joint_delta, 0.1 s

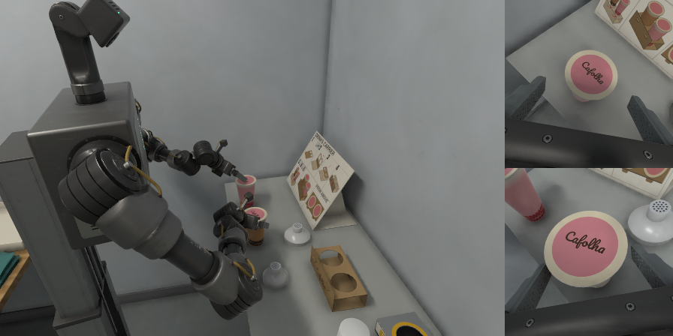R joints 33 8 -83 94 2 -53 -134, 454 135 114, 54 54 -64, 71 -70 0, 107. L joints 6 48 -46 127 51 -83 -149, 462 386 185, 62 28 -73, 41 -91 0, 110. Torso joints 877. Base. Camera 177 -792 863, 26 84 -47, 95 -32 -4

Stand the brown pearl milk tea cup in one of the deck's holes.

R504475498438499537503500 L500501499501500500502500 B500500500
